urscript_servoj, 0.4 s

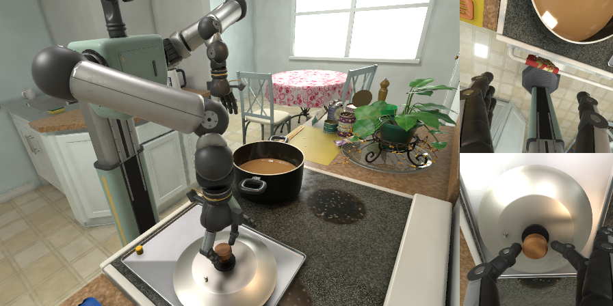R joints 104 40 -127 71 -67 19 42, 624 -381 78, 0 0 -100, 18 98 0, 46, tips 0 -33 145, 23 95 136, 0 31 147, -23 97 134. L joints 121 28 -105 127 -73 22 -81, 400 94 219, 0 0 -100, 0 -100 0, 126, tips 0 76 145, 23 -74 147, 0 -74 147, -23 -74 147. Torso joints 834. Base. Camera 850 -762 550, -40 80 -45, 91 42 -6
servoj([1.8161, 0.6917, -2.2099, 1.2316, -1.1640, 0.3313, 0.7328]) # right
rq_move(162) # right
set_thumb([0.000, -0.033, 0.145]) # right
set_index([0.023, 0.095, 0.136]) # right
set_middle([0.000, 0.031, 0.147]) # right
set_ring([-0.023, 0.097, 0.134]) # right
servoj([2.1187, 0.4920, -1.8347, 2.2209, -1.2809, 0.3822, -1.4206]) # left
rq_move(0) # left
set_thumb([0.000, 0.076, 0.145]) # left
set_index([0.023, -0.074, 0.147]) # left
set_middle([0.000, -0.074, 0.147]) # left
set_ring([-0.023, -0.074, 0.147]) # left
set_torso([0.834])
set_base([0.000, 0.000, 0.0000])

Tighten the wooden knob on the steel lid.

servoj([1.8235, 0.6888, -2.2263, 1.2342, -1.1550, 0.3411, -0.1681]) # right
rq_move(161) # right
set_thumb([0.000, -0.032, 0.145]) # right
set_index([0.023, 0.100, 0.132]) # right
set_ring([-0.023, 0.102, 0.129]) # right
servoj([2.1209, 0.4927, -1.8329, 2.2206, -1.2823, 0.3856, -1.4210]) # left
set_torso([0.833])
set_base([0.000, 0.000, -0.0001])
